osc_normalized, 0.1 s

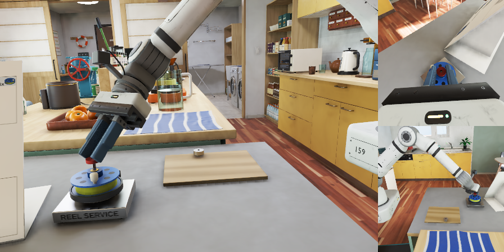R 766 0 102, 53 51 -68, 70 -72 0, 24. Base. Camera 685 478 255, -19 -95 -24, -98 20 -5

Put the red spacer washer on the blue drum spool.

[0.006, 0.000, -0.011, -0.015, 0.028, -0.001, 1.00, 0.000, 0.000, 0.000]
